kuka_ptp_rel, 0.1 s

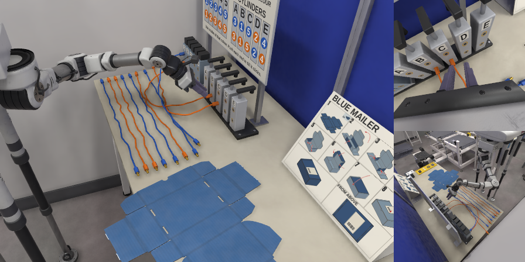R joints -68 73 80 112 124 66 -29, 843 71 138, 69 -15 -71, -23 -97 -1, 22. Torso joints 649. Base. Camera 447 -968 847, 26 73 -63, 94 -33 0

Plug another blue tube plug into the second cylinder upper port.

PTP_REL {A1 -0.71, A2 -0.43, A3 0.39, A4 0.12, A5 -3.25, A6 -1.09, A7 4.67}
SET_torso({t1 0.9})
